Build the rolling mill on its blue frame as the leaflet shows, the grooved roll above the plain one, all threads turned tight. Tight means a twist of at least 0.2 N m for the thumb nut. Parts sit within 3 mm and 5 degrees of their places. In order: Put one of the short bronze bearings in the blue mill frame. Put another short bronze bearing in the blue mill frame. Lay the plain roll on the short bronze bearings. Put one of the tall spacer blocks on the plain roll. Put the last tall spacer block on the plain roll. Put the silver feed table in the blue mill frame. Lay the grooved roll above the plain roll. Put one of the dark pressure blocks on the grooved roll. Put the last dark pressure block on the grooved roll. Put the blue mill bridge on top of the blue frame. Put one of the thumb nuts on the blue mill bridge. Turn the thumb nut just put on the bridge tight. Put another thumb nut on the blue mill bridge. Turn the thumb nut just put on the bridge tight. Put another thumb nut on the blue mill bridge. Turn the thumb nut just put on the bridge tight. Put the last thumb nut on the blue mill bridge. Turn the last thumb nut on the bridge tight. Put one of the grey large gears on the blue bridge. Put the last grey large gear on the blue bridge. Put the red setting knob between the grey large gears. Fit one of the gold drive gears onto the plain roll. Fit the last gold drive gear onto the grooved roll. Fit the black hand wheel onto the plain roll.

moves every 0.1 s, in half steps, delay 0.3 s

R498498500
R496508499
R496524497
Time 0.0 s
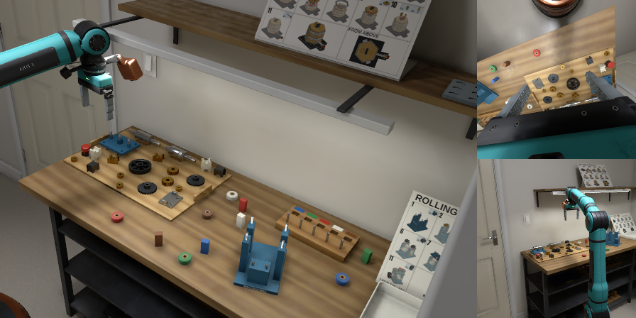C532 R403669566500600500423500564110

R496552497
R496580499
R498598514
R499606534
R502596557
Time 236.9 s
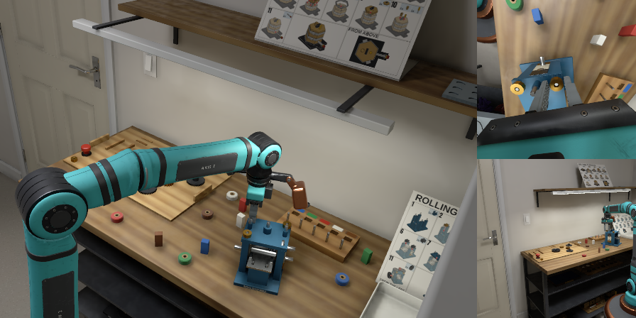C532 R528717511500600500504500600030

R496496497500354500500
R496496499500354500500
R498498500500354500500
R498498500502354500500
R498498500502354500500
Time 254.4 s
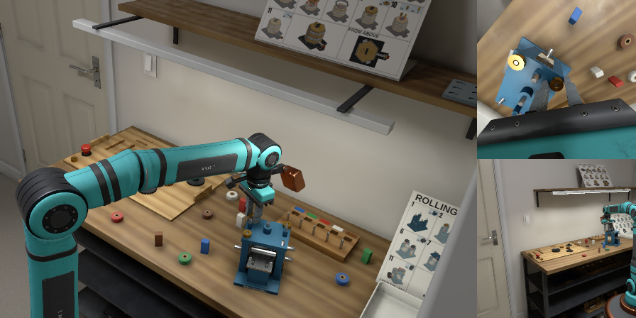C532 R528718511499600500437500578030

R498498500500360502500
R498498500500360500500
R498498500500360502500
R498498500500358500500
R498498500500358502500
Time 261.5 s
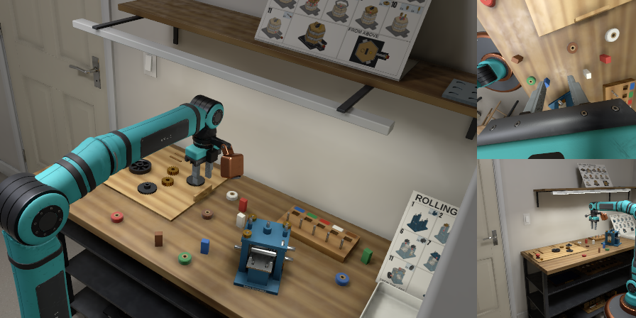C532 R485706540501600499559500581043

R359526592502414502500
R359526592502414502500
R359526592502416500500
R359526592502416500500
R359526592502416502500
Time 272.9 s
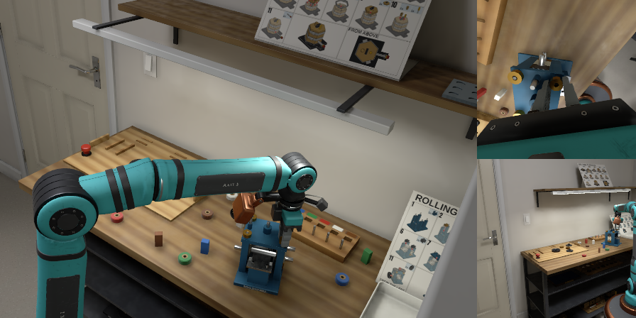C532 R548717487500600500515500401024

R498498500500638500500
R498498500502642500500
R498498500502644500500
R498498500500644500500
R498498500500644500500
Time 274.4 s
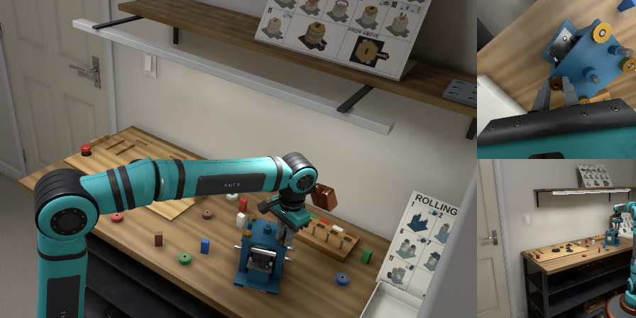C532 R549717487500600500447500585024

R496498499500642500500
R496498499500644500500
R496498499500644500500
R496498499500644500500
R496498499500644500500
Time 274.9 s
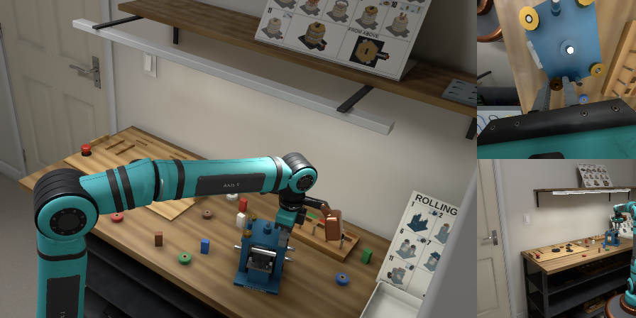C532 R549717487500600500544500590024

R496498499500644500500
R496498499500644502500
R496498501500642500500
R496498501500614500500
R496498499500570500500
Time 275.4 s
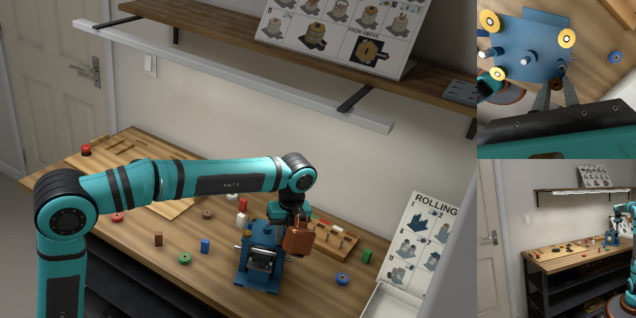C532 R549717487500600500600500509024

hold
hold
hold
hold
R498498500500454500510
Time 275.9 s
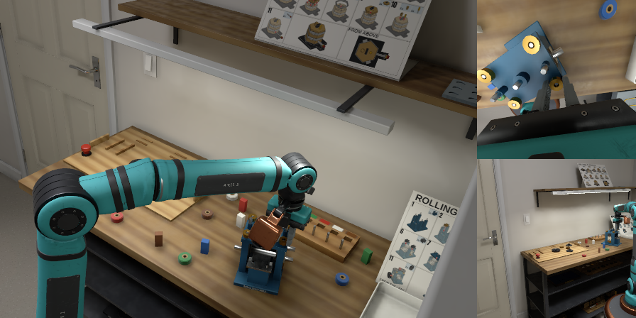C532 R549717487500600500587500450024

R498498500500408500506
R498498500500370500500
R498498500500358500500
R496498501500354500500
R496496501500354500500
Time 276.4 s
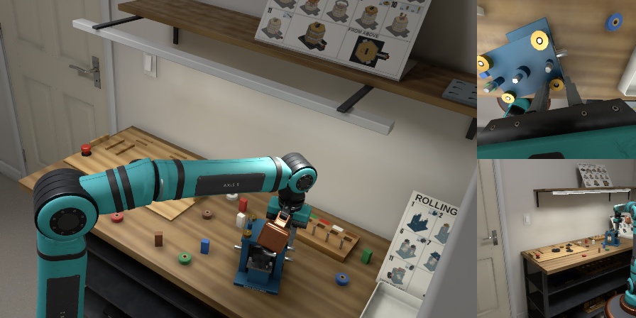C532 R549717487500600500597500477030

R496496499500354500500
R498496500500354498500
R498498500500354498500
R498498500500354498500
R496498499500354500500
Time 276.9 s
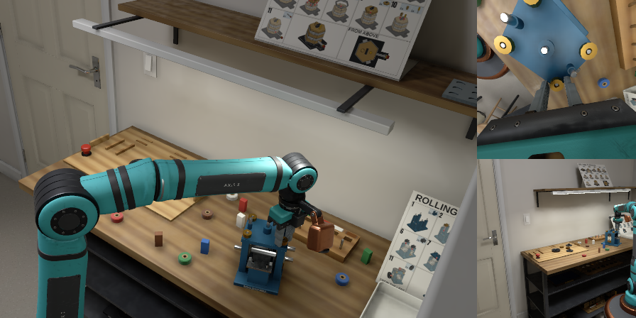C532 R548717487499600500570501572030

R496496499500354500500
R496496499502354500500
R498496500502356500500
R498498500502356500500
R498498500500354500500
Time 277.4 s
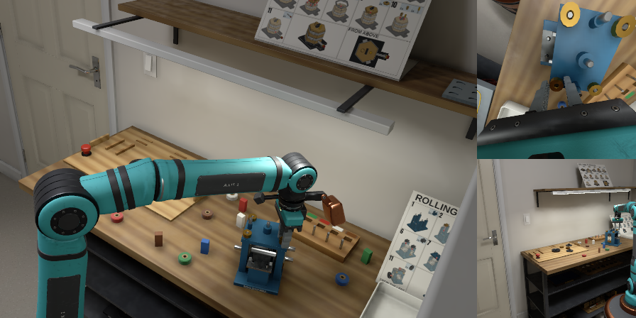C532 R548717487500600499473501596030

R498498500500354500500
R498496500500354500500
R498496500502354500500
R496498499502354500500
R496498499500354500500
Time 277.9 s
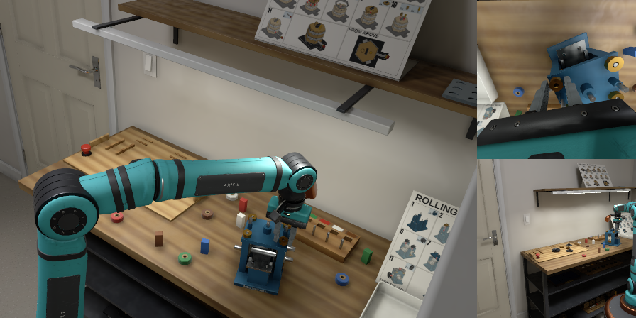C532 R549717487500600500403500526030

R496498499500354500500
R498498500500354500500
R498498500500354500500
R498498500498358500500
R498496500498392500500
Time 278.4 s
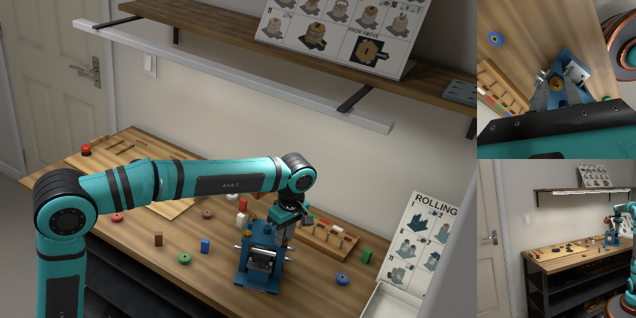C532 R548717487500600500429500430030

R498496500498440500486
R498496500500510502500
R496498499500574500500
R496498499500618500500
R496498499500638500500
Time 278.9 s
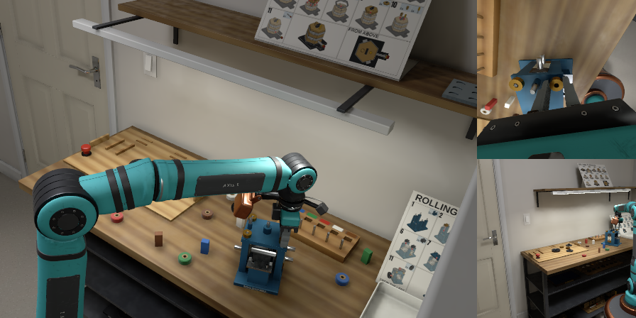C532 R549717487500600500498500400025

R496498499500642500500
R496498499500644500500
R496498499500642500500
R496498499500644500500
R496498499500644500500
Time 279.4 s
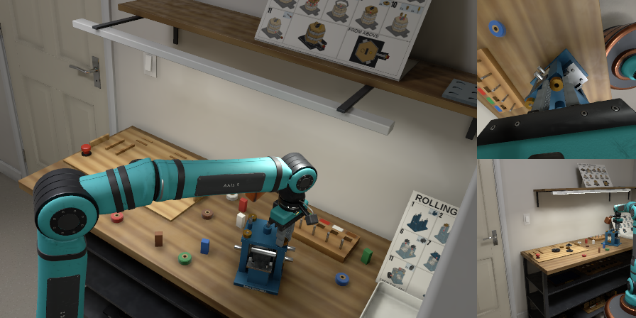C532 R549717487500600500425500434024

R496498499500644500500
R496498499500644500500
R496498499500644500500
R496498499500644500500
R496498499500644500500
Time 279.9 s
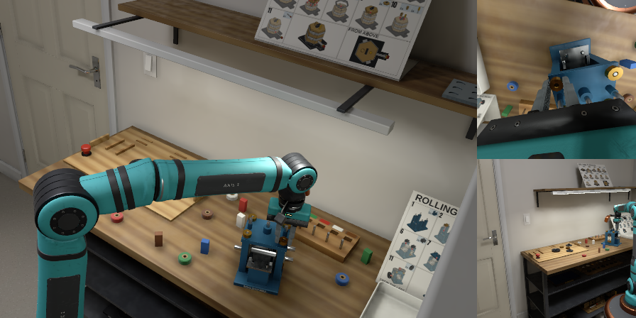C532 R549717487500600500405500530024

R496498499500642500500
R496498499500642500500
R496498499500644500500
R496498499500644500500
R496498499500644500500
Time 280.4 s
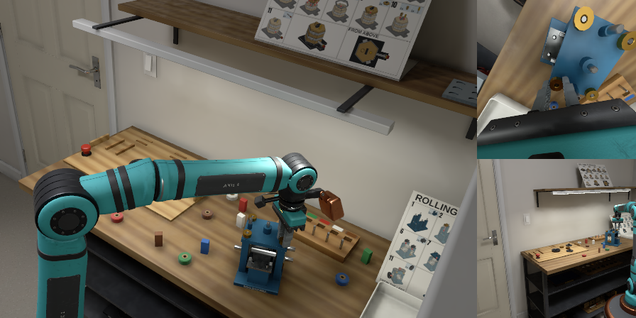C532 R549717487500600500475500597024

R496498499500644500500
R496498499500644500500
R496498499500644500500
R496498499500642500500
R496498499500642500500
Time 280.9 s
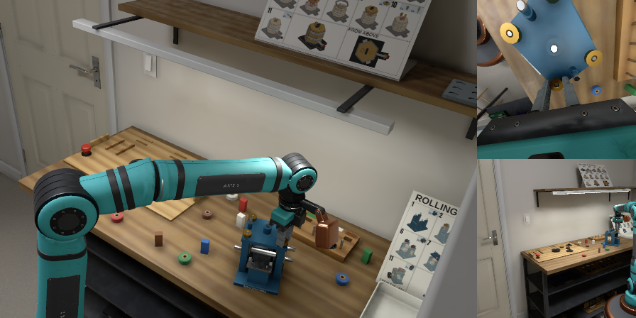C532 R549717487500600500570500571024

R496498499500614500500
R496498499500572500500
hold
hold
hold
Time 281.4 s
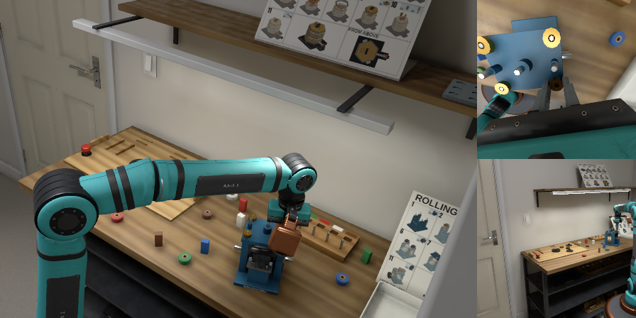C532 R549717487500600500599500485024

hold
R496498499500454500510
R496498499500406500506
R498498500500370500500
R498498500500358500500
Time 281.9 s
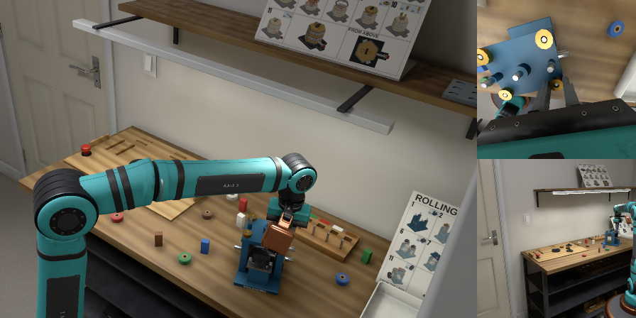C532 R549717487500600500597500477025

R498498500500354500500
R496496499500354500500
R498496500500354498500
R498496500500354498500
R498496500500354498500
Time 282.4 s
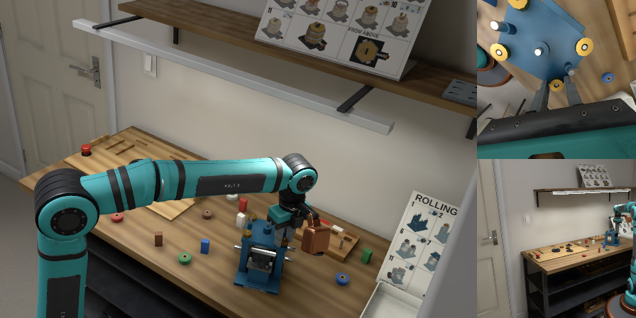C532 R549718487499600500578501563030

R496498499500354498500
R496498499500354500500
R496498499500354500500
R498496500500356500500
R498496500502356500500
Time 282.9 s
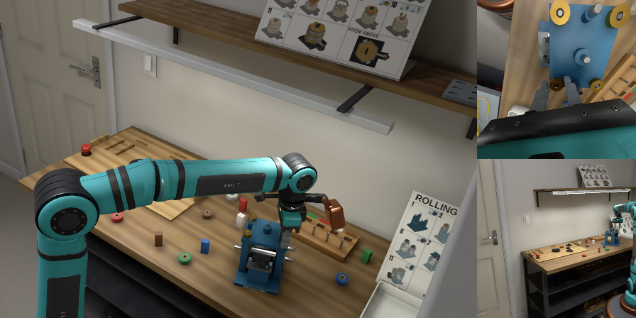C532 R549718487500600500485500599030

R498496500502354500500
R498498500502354500500
R498498500500354500500
R496498499500354500500
R496498499500354500500
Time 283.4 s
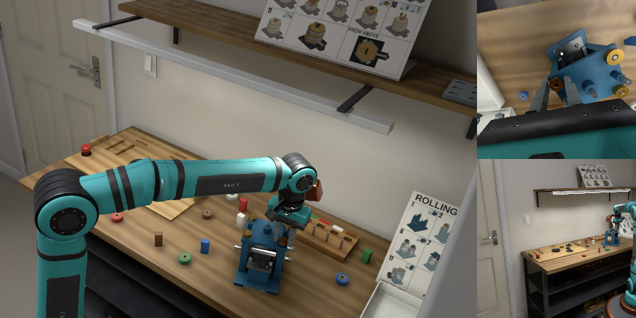C532 R549717487500600500407500538030

R496498499500354500500
R498498500500356500500
R498496500500356502500
R498496500500360502500
R498496500500396500500
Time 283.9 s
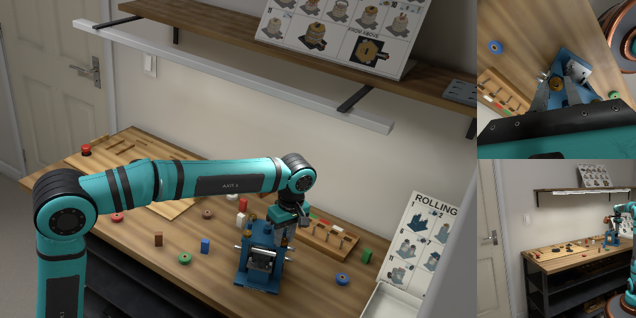C532 R548718487501600500420501439030

R498498500500446500486
R496498499498518500500
R496498499498578500500
R496498499500620500500
R496498499500638500500
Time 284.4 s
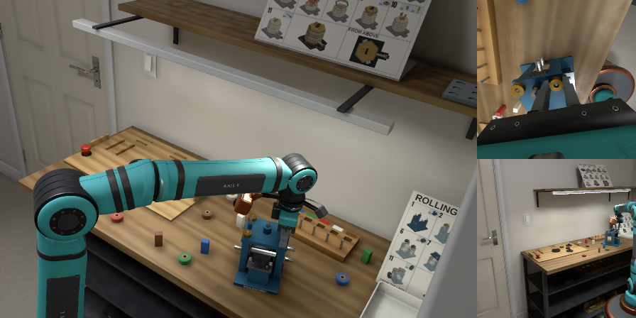C532 R549717487500600501482501402025

R496498499500644500490
R496498499500644500500
R496498499500644500500
R496498499500644500500
R496498499500644500500
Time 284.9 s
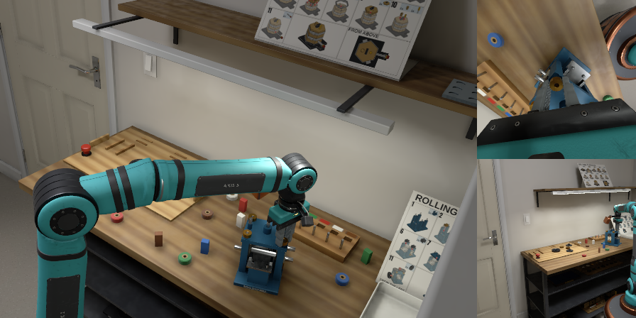C532 R549717487500600500415500447024

R496498499500644500500
R496498499500644500500
R496498499500646500500
R496498499500646500500
R496498499500644500500
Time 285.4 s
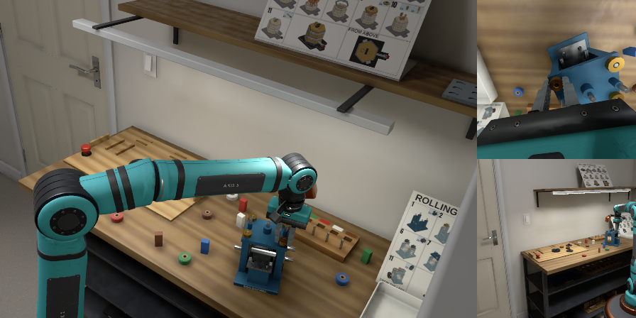C532 R549718487500600500411500545024

R496498499500644500500
R496498499500644500500
R496498499500644500500
R496498499500644500500
R496498499500644500500
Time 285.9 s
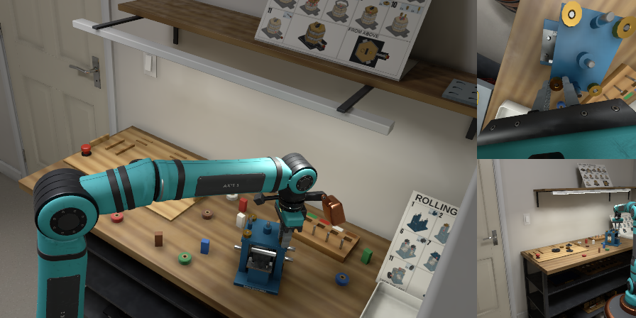C532 R549718487500600500492500600024

R496498499500644500500
R496498499500644500500
R496498499500644500500
R496498499500644500500
R496498499500644500500
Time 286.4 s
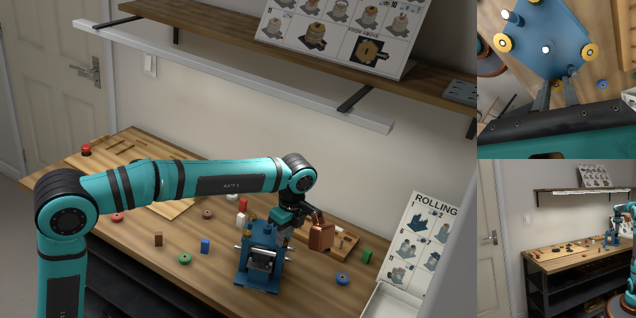C532 R549718487500600500581500559024

R496498499500644500500
R496498499500644500500
R496498499500618500500
R496498499500574500500
R496498499500534500500
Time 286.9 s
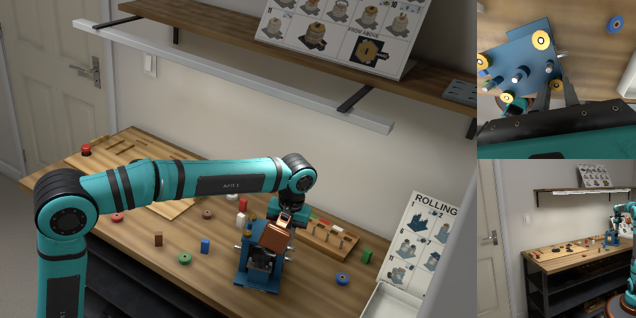C532 R549718487500600500592500461024

hold
hold
hold
R496498499500454500510
R496498499500406500506
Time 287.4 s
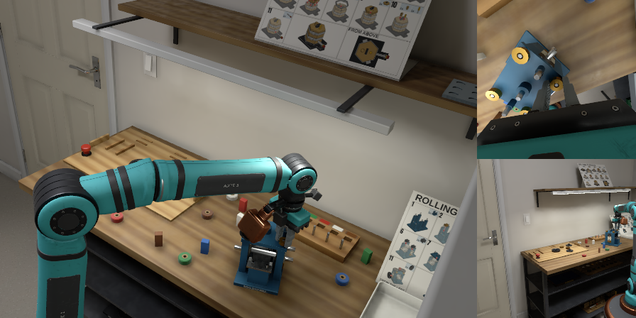C532 R549718487500600500567500426024

R496498499500368500500
R498498500500356500500
R498498500500354500500
R498498500500354500500
R498496500500354498500
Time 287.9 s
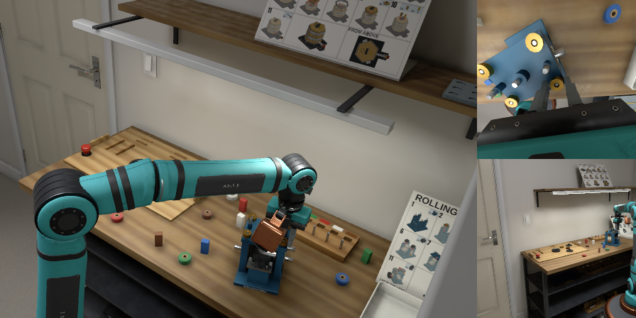C532 R548718487500600500595500467030

R498496500500354498500
R498496500500354498500
R496498499500352498500
R496498499500352498500
R496498499500352500500
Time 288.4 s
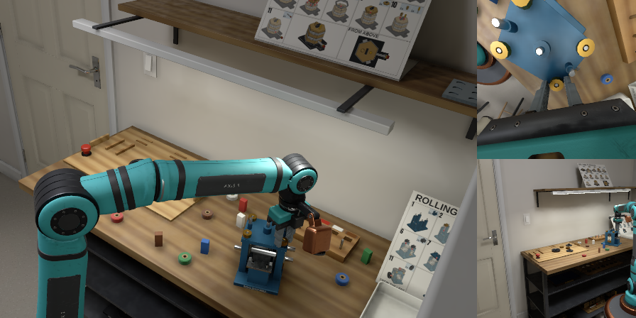C532 R549718487500600500576500565030

R498496500500354500500
R498496500500354500500
R498496500502354500500
R496498499502354500500
R496498499502354500500
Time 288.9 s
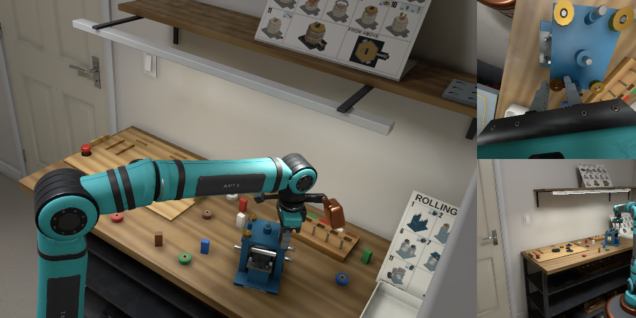C532 R549718487500600499481501598030

R498498500500354500500
R498496500500354500500
R498496500500354500500
R498498500502352500500
R496498499502352500500
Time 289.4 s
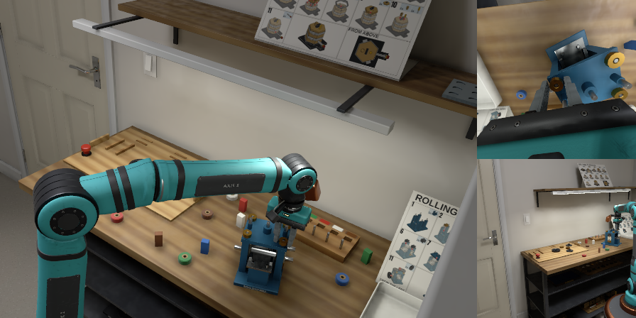C532 R549718487500600500406500534030

R496498499500354500500
R496498499500354500500
R498496500500356500500
R498498500500390500500
R498498500498440500486
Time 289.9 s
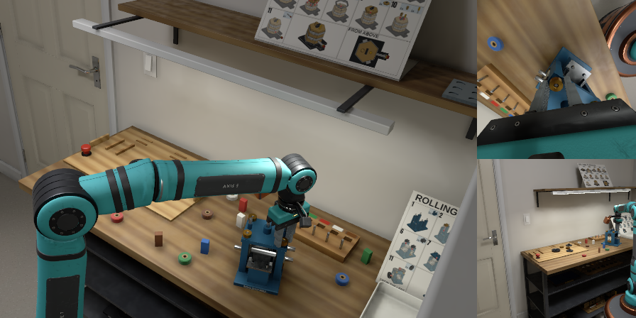C532 R548718487500600500424500435030

R498498502498512500500
R498496502500574500500
R496496499500618500500
R496498499500636500500
R496498499500642500500
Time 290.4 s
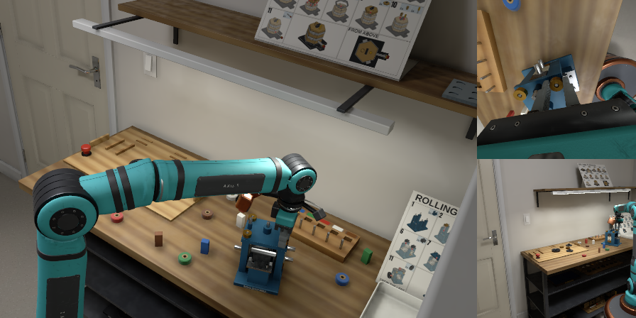C532 R549718487500600500463500407025

R496498499500644500500
R496498499500644500500
R496498499500644500500
R496498499502642500500
R496498499502642500500
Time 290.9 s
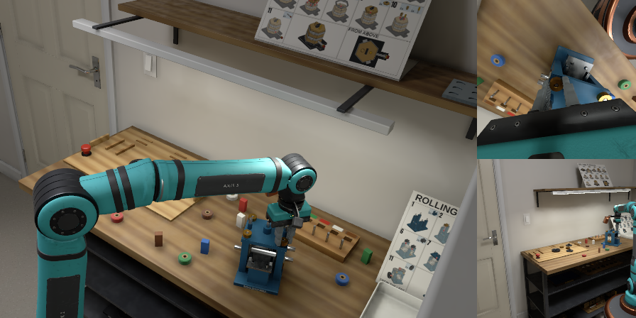C532 R549718487500600500403500477024

R496498499500644500500
R496498499500644500500
R496498499500644500500
R496498499500644500500
R496498499500644500500
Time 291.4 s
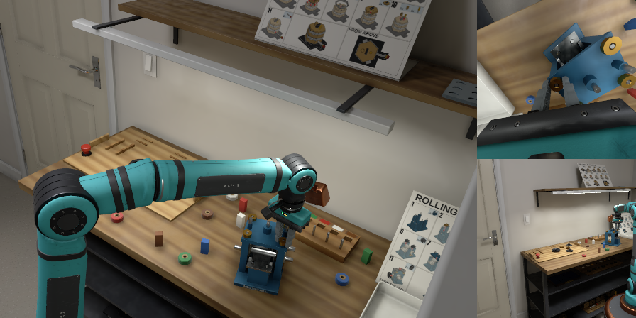C532 R549718487500600500429500571024

R496498499500644500500
R496498499500642500500
R496498499500642500500
R496498499500642500500
R496498499500644500500
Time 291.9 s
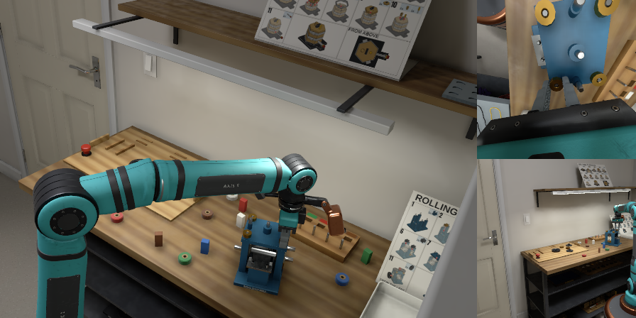C532 R549718487500600500524500597024

R496498499500644500500
R496498499500644500500
R496498499500644500500
R496498499500642500500
R496498499500614500500
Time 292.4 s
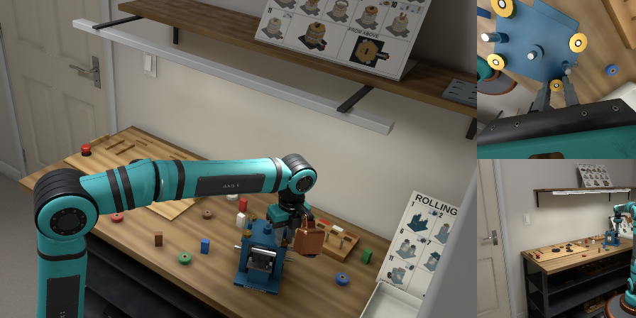C532 R549718487500600500595500531024

R496498499500572500500
hold
hold
hold
hold
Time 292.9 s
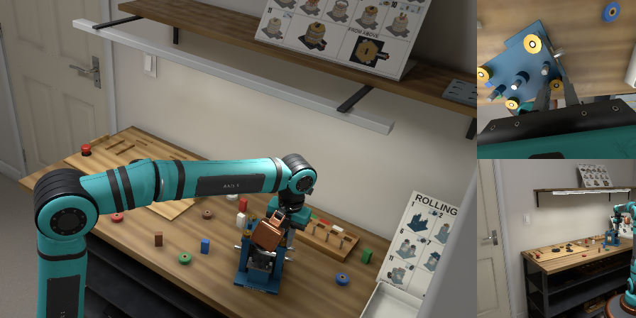C532 R549718487500600500588500453024

R496496499500452500510
R496496499500406500506
R498496500500368500500
R498498500500356500500
R498498500500354500500
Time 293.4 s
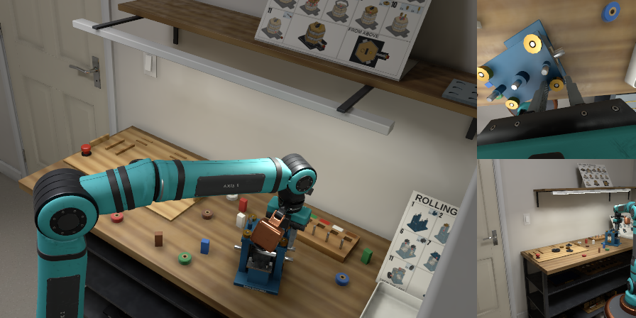C532 R548718487500600500592500461033

R498498500500354500500
R498498500500352498500
R498498500500352498500
R496496499500352498500
R496496499500354500500
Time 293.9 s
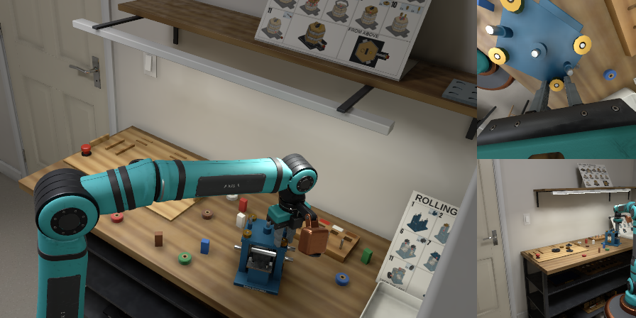C532 R549718487499600500582501558030

R496496499500354500500
R498498500500354500500
R498498500502352500500
R498498500502352500500
R496498499502352500500
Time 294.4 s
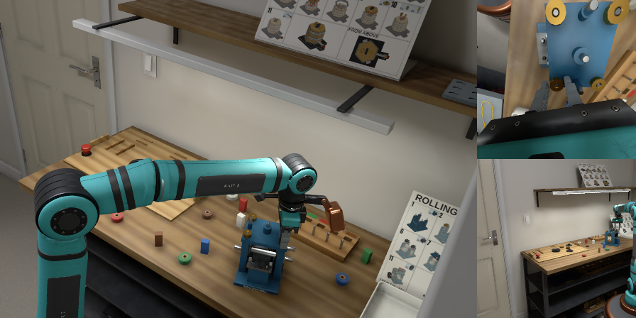C532 R549718487500600499491501600030

R496496499500354500500
R496496499500354500500
R498496500500354500500
R498498500502352500500
R498498500502352500500
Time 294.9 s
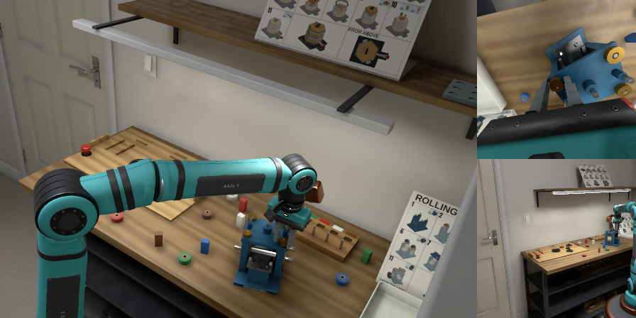C532 R548718487500600500409500542030

R498498500500352500500
R498498500500354500500
R498498500500354500500
R496496499500354500500
R496496499498356500500
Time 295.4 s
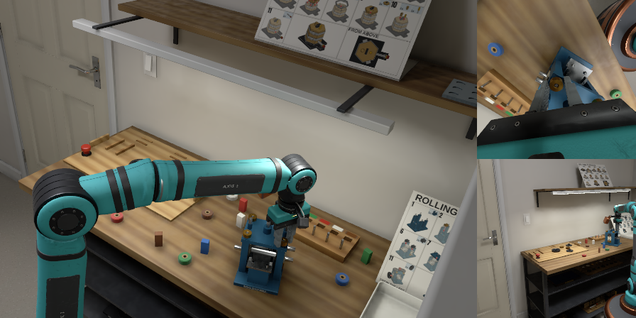C532 R549718487500600500419500442030

R496496499498390500500
R498498502498438500470
R498498502500512502500
R498498500500574500500
R498498500500618500500
